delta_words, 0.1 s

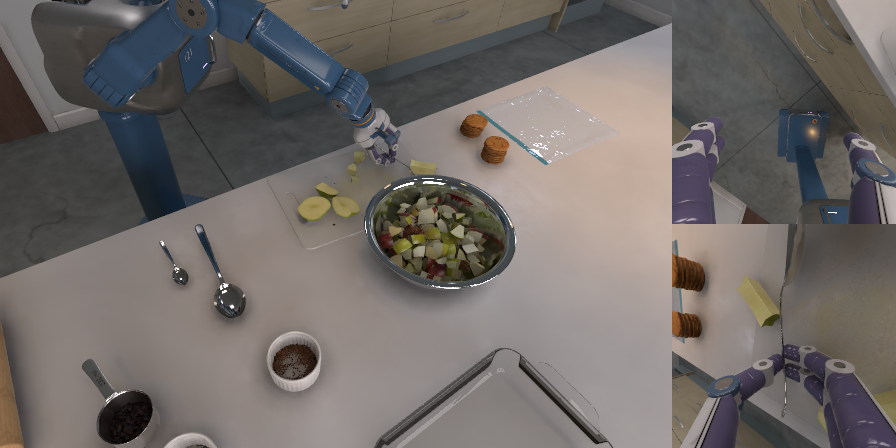R 141 699 849, 48 85 20, -66 50 -57, 0, tips 0 -8 145, 12 6 146, -12 6 146. L 48 474 1250, 0 100 0, -23 0 -97, 126, tips 0 75 145, 12 -74 147, -12 -74 147. Camera 736, 1 75 66, 100 -1 0

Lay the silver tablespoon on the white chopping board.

R down 3t500529481i500474484m500475486 L right 0 tipaway 0
